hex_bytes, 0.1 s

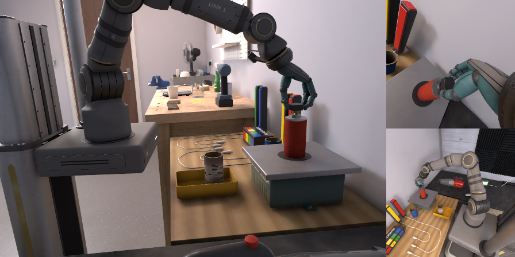R 259 125 704, -2 100 -1, 99 2 10, 30, tips 11 18 104, 18 59 105, 3 61 105. Base. Camera 365, -1 24 97, 100 5 0

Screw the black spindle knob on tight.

7FD8037F280E810AACD13800800800800800800800800800800800800
